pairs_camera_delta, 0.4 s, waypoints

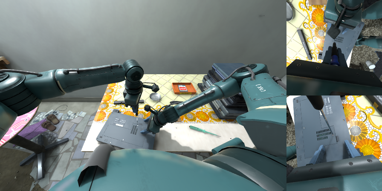R 7 181 574, -55 47 69, 26 -69 67, 66. L -37 64 476, -1 71 71, -23 69 -69, 17. Base. Head -20 45. Camera 573, 0 -71 -71

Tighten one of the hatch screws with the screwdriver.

R: position x=+0 y=+2 z=+2 rotation rx=+0.2 ry=+0.2 rz=-0.1 grip=+1 | L: position x=+1 y=+3 z=-2 rotation rx=+0.0 ry=-39.4 rz=-39.4 grip=-17 | base forward=+0 left=+0 turn_left=+0.0
